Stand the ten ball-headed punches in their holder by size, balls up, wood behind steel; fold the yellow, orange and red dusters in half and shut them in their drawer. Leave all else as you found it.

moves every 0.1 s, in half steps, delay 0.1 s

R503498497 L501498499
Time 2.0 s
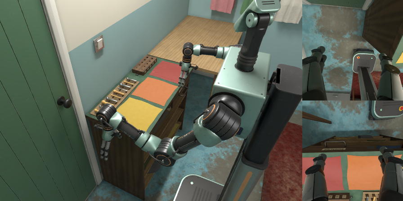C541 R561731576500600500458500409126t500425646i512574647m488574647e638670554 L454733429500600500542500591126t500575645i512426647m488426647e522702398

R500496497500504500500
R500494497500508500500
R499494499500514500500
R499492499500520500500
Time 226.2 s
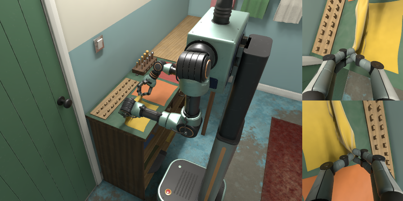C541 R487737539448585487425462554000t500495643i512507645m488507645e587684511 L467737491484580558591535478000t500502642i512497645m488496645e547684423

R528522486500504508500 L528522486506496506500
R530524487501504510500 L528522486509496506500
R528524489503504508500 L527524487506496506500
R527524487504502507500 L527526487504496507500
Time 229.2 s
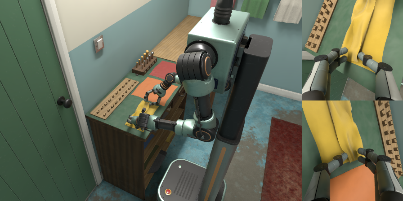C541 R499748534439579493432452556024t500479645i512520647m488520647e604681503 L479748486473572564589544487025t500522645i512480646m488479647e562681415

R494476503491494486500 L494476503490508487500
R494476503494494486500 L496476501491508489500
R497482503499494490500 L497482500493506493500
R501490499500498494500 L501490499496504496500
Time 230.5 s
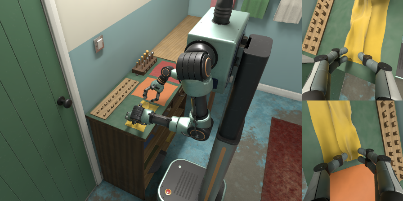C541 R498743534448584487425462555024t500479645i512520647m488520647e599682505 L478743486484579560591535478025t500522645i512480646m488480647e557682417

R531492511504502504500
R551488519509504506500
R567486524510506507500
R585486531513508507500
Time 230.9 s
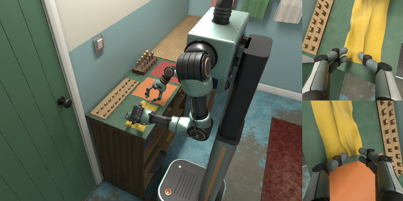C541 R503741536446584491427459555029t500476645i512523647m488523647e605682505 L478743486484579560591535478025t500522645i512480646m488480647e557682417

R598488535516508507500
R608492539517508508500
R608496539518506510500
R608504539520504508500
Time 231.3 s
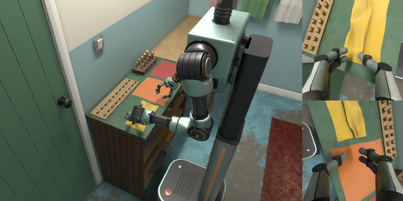C541 R522739543442581502432450554030t500476645i512523647m488523647e627676509 L478743486484579560591535478025t500522645i512480646m488480647e557682417

R602510539518504507500
R598520543517504506500
R596528548517502506500
R595538552518500507500
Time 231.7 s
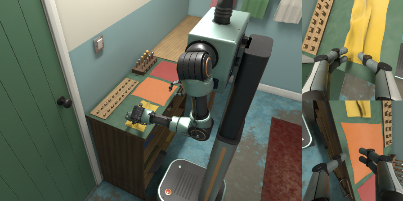C541 R544741552438577514436441549030t500476645i512523647m488523647e648662520 L478743486484579560591535478025t500522645i512480646m488480647e557682417

R589542555517500508500
R575542555516500507500
R563542553513500504500
R551542551511500503500
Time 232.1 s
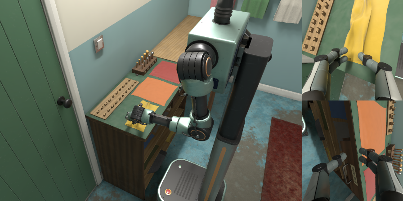C541 R562749563435572522439432542030t500476645i512523647m488523647e655653531 L478743486484579560591535478025t500522645i512480646m488480647e557682417

R541540552510500504500
R536540555510500504500
R537546562511500503500
R537554573514502503500
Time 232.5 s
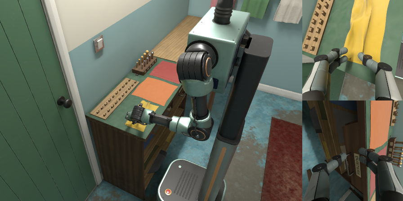C541 R572757574432569527441428536030t500476645i512523647m488523647e654654536 L478743486484579559591535478025t500522645i512480646m488480647e558682417

R534554576511502503500
R529544568510500501500
R523534556508500500500
R517526542
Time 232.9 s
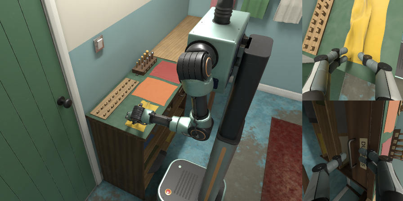C541 R579767589431565532443424530030t500476645i512523647m488523647e646661540 L478743486484579559591535478025t500522645i512480646m488480647e558682417

R511516525
R506506511
hold
R500498497501500499500
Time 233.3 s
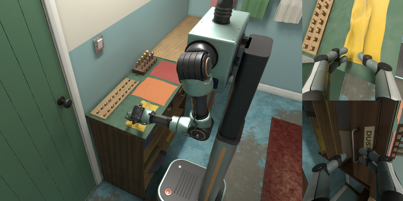C541 R581771595431564533443423529030t500476645i512523647m488523647e641664542 L478743486484579559591535478025t500522645i512480646m488480647e558682418

R500498497
hold
hold
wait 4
R496502501
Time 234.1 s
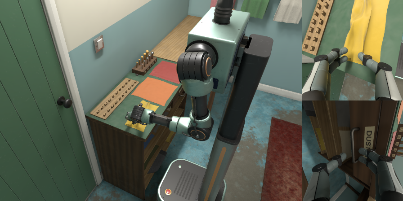C541 R581771595431564534442424529030t500476645i512523647m488523647e641664542 L478743486484579559591535478025t500522645i512480646m488480647e558682417

R490506504
R483512506
R480516509
R477518509
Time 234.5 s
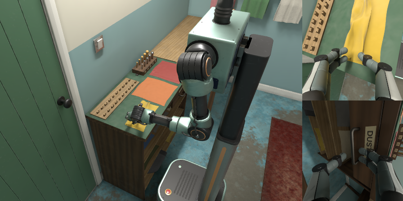C541 R579773596431564534442423529030t500476645i512523647m488523647e639666542 L478743486484579559591535478025t500522645i512480646m488480647e558682417

R477518509
R477518509
R479518510
R484516507
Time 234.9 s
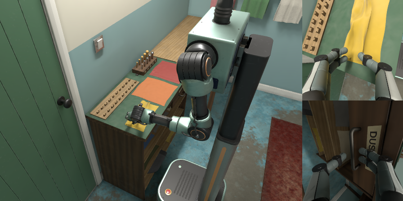C541 R575777599431564534442423529030t500476645i512523647m488523647e632670543 L478743486484579559591535478025t500522645i512480646m488480647e558682417

R487510504
R493504501
hold
hold
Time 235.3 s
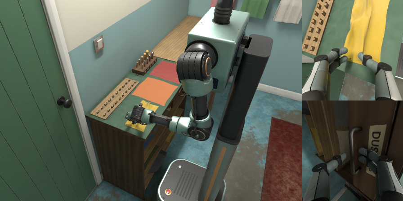C541 R572780600431564534442423529030t500476645i512523647m488523647e627673544 L478743486484579559591535478025t500522645i512480646m488480647e558682417

Rt500504500i500495500m500495500
Rt500505500i500494500m500494500
Rt500505500i500494500m500494500
Rt500505500i500494500m500494500
Rt500505500i500494500m500494500
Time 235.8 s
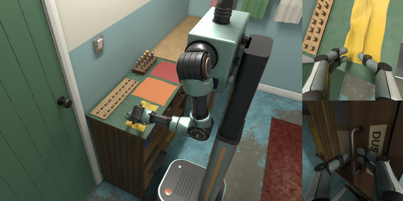C541 R572780600431564534442424529019t500481645i512517647m488517647e627673544 L478743486484579559591535478025t500522645i512480646m488480647e558682417

Rt500505500i500494500m500494500
Rt500505500i500494499m500494499
Rt500505500i500494499m500494499
Rt500505500i500494500m500497500
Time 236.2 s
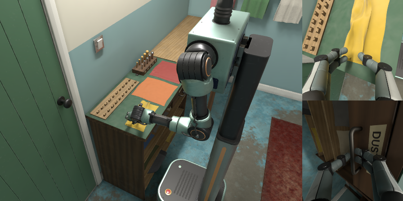C541 R572780600431564534442424529007t500487645i512511647m488511647e627673544 L478743486484579559591535478025t500522645i512480646m488480647e558682417

Rt500505498i500496498m500496498
Rt500516492i500487494m500487494
Rt500526484i500479488m500479489
Rt500528482i500478488m500477488
Rt500528482i500478488
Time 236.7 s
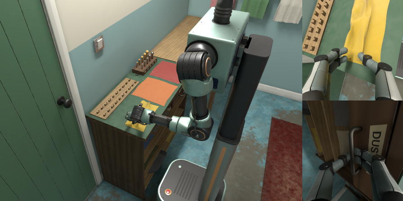C541 R572780600431565533442424529001t500490645i512508646m488508646e627673544 L478743486484579559591535478025t500522645i512480646m488480647e558682417

R500492497501500501500i500484491m500484491
R500488497t500525484i500487493m500487493
Ri500488494
Rt500525485i500485492m500485492
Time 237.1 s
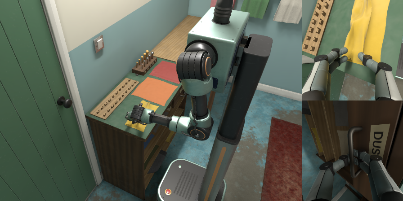C541 R572781600432565534442424529000t500493643i512500643m488501643e626673544 L478743487484579559591535478025t500522645i512480646m488480647e558682417

R504488496
R510488493
R518490490
R527490484
R534490483
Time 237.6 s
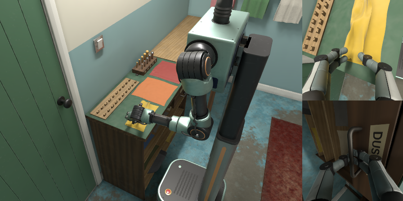C541 R573781599431564534443423529000t500493644i512500643m488500643e627673543 L478743487484579559591535478025t500522645i512480646m488480647e557682417

R537490480
R539490480
R541490479
R539490480
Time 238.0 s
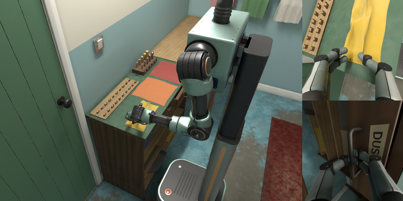C541 R579781597431564534443423529000t500493644i512500643m488500643e630672542 L478743486484579559591535478025t500522645i512480646m488480647e558682417

R539490480t500527483i500485491m500485491
R541490479
R541490479
R541490479
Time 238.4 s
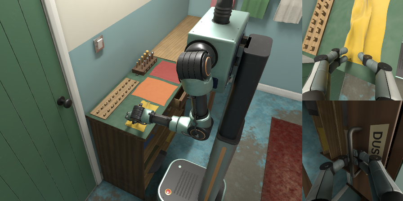C541 R586781593431564534443423529000t500493644i512500643m488500643e633671540 L478743486484579559591535478025t500522645i512480646m488480647e557682417

R541488479
R541488479
R541490479
R541490479
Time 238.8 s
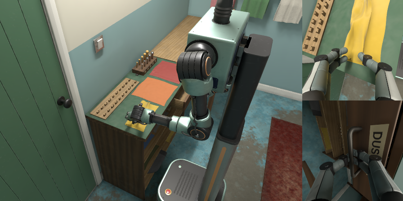C541 R592781590431564534443423529000t500492644i512500643m488500643e635670539 L478743487484579559591535478025t500522645i512480646m488480647e557682417

R541488479
R542490477
R541490479
R537488480
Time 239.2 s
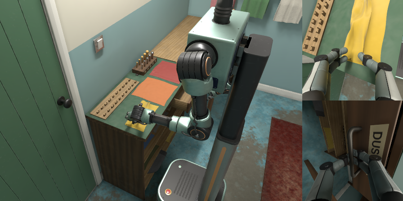C541 R599781587431564534443423528000t500493644i512500643m488500643e637669538 L478743487484579559591535478025t500522645i512480646m488480647e557682417

R532488481
R525490486
R521490487
hold
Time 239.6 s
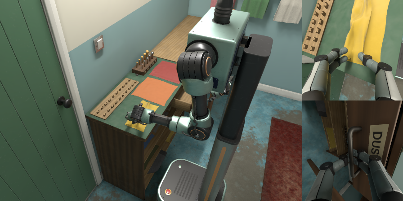C541 R604781584431564534443423528000t500492644i512499643m488500643e638669537 L478743487484579559591535478025t500522645i512480646m488480647e557682417

hold
hold
R510490493
R514488491
R520488489
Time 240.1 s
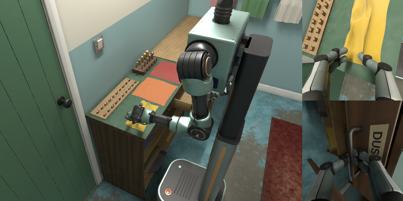C541 R605781584431564534443423528000t500492644i512500643m488500643e638669536 L478743486484579559591535478025t500522645i512480646m488480647e557682417

R524490487
R528490483
R532488481
R535488481
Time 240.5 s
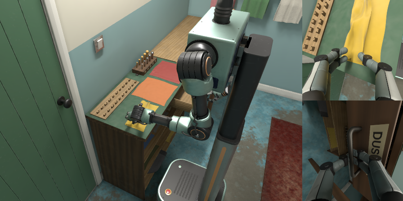C541 R608781582431564534443423528000t500492644i512499643m488500643e638669536 L478743487484579559591535478025t500522645i512480646m488480647e557682417

R534490483
R534488480
R534488480
R535490481
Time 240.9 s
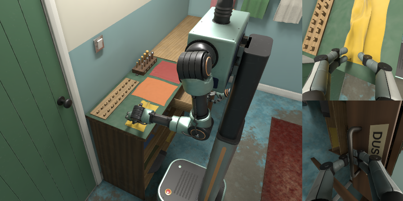C541 R613781580431564534443423528000t500492644i512499643m488500643e638669535 L478743487484579559591535478025t500522645i512480646m488480647e557682417

R532490481
R535490481
R535490481
R535490481
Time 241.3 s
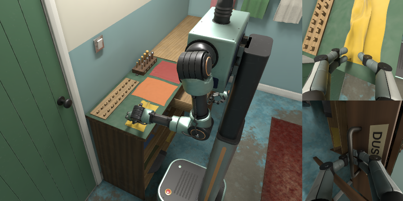C541 R619781577431564534443423528000t500492644i512499643m488499643e636670535 L478743486484579559591535478025t500522645i512480646m488480647e557682417

R535490481
R531490483
R527490484
R523488486
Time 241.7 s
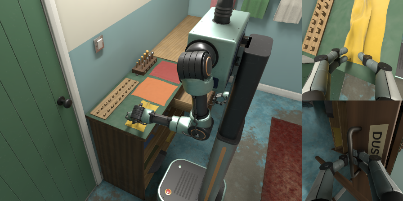C541 R624781574431564534443423528000t500492644i512499643m488499643e632672536 L478743487484579559591535478025t500522645i512480646m488480647e557682417

R518488487
R515488490
hold
hold
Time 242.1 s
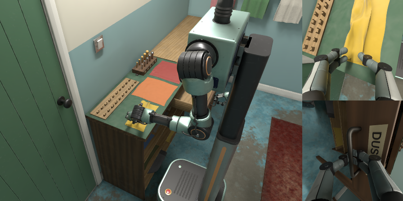C541 R626780573431564534443423528000t500491644i512499643m488499643e631673537 L478743487484579559591535478025t500522645i512480646m488480647e557682417

hold
R506490494t500515493i500493496m500493496
R504492496t500501500i500500501m500500501
Rt500499500i500502500m500502500
R506494497t500499499i500503500m500503500
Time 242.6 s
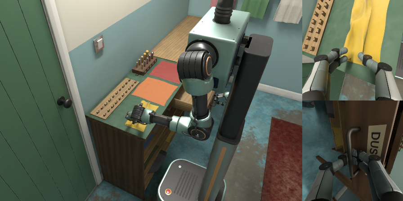C541 R626780573431564534443423528000t500489646i512499644m488499644e630673537 L478743486484579559591535478025t500522645i512480646m488480647e557682417

R511492494t500500498i500504499m500504499e530486490
R520488491t500496498i500512501m500512501
R531478486t500492498i500518502m500517502
R534470483t500492498i500517502m500516502
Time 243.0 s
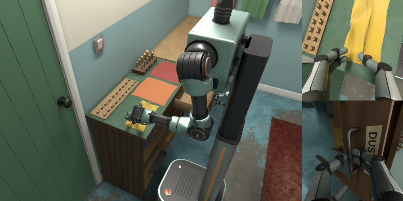C541 R628778572431564534443423528010t500481646i512508644m488508644e635671535 L478743486484579559591535478025t500522645i512480646m488480647e557682417

R534466480t500495500i500510502m500510502
R532468481t500501501i500504501m500504501
R525474486
R518480490
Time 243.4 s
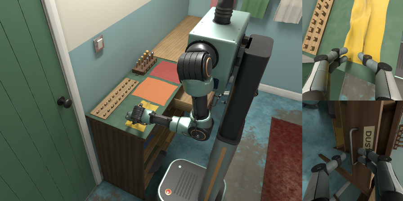C541 R635772569431564534442423528027t500476645i512521647m488520647e646662531 L478743486484579560591535478025t500522645i512480646m488480647e557682417

R508488494
R504494496
hold
hold
